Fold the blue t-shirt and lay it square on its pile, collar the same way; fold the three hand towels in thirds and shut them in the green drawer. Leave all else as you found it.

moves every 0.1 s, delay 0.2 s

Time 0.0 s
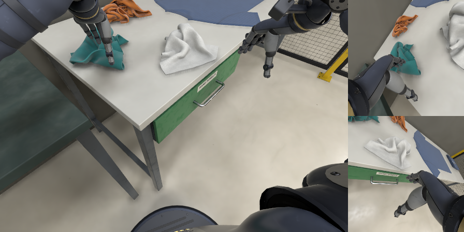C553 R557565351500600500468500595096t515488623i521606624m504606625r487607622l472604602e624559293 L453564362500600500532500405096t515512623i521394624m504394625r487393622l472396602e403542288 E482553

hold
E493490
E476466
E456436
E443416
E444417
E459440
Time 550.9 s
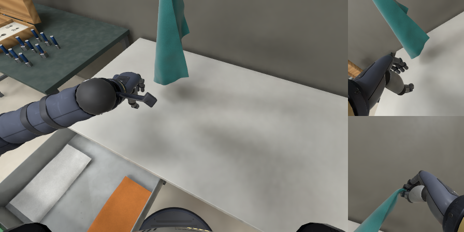C554 R501502382535564568530423557000t516540625i521555627m504549627r488547621l472549609e546491297 L471599343503597526486526404046t515484624i521422626m504422625r487421622l472420609e388581285 E500554

B500500424
B500500428
B500500434
B500500441
B500500449
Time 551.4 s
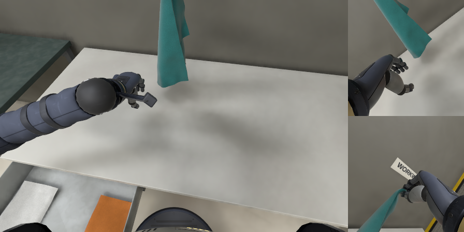C554 R501502382535564568530423557000t516540625i521555627m504550627r488547621l472549609e548491295 L471599343503597526486526404046t515484624i521422626m504422625r487421622l472420609e390581288 E500554

B500500457
R498500500 B500500466
L499500499 B500500476
B500500487
R498499499 L498500500
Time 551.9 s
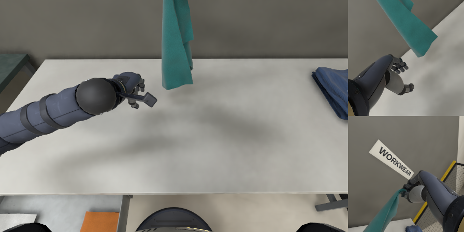C554 R501502382535564568530423557000t516540625i521555627m504550627r488547621l472549609e547491296 L471599343503597526486526404046t515484624i521422626m504422625r487421622l472420609e389581287 E500554

hold
hold
hold
hold
hold
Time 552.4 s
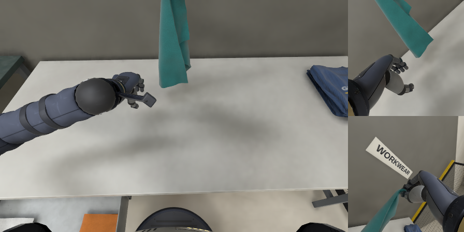C554 R501502382535564568530423557000t516540625i521555627m504550627r488547621l472549609e548491296 L471599343503597526486526404046t515484624i521422626m504422625r487421622l472420609e390581288 E500554

hold
E500495
E500474
E500446
E500425
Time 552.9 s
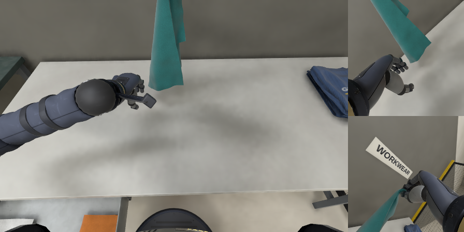C554 R501502381535564568530423557000t516540625i521555627m504550627r488547621l472549609e548491295 L471599343503597526486526404046t515484624i521422626m504422625r487421622l472420609e390581288 E500553

E500425
E500447
hold
hold
hold
